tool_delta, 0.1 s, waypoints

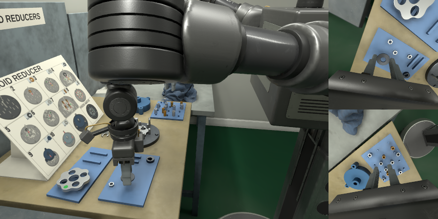R 25 348 965, 0 100 0, 86 0 -51, 25. L -97 404 454, 0 100 0, -9 0 100, 36. Base. Camera 1306, 0 43 90, 100 0 0

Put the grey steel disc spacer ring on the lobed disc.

R500499500500499501500 L495580470500499508488 B500500500
